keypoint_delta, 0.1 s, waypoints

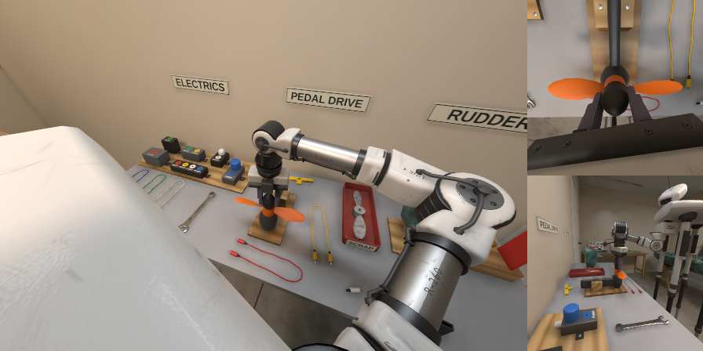R 16 448 409, 1 100 0, 99 -1 -14, 38. Base. Camera 601, 0 64 77, 100 0 0

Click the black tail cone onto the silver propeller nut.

R500505500537500495463500505 B500500500
